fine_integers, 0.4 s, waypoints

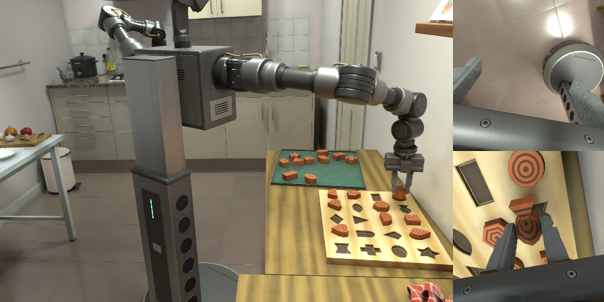R 287 -736 864, 0 0 -100, 44 -90 0, 30. L 370 517 1097, 0 0 -100, 0 -100 0, 110. Base. Camera -939 -1059 1433, 71 62 -34, 65 -76 -5
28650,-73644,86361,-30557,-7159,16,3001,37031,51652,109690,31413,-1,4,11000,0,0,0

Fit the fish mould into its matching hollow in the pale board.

26980,-76371,85100,-30370,-8170,-52,2016,37057,51706,109653,31415,0,-2,11000,3,0,4
